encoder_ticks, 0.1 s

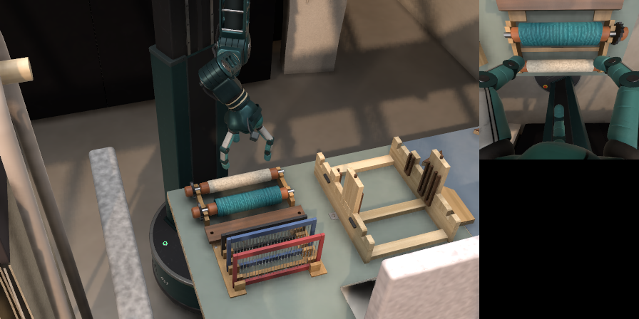R joints 52 -8 124 43 -105 108, 300 -156 161, 6 -3 -100, -82 -57 -3, 112, tips 0 -64 153, 56 32 153, -56 32 153. Torso joints 833. Base. Camera 1129 -937 1238, -53 49 -70, 67 75 2
2640,1962,3457,2542,856,3272,112,0,-64,153,56,32,153,-56,32,153,833,0,0,2048

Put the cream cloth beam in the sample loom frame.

2641,1963,3461,2543,852,3275,113,0,-65,153,56,32,153,-56,32,153,817,0,0,2048
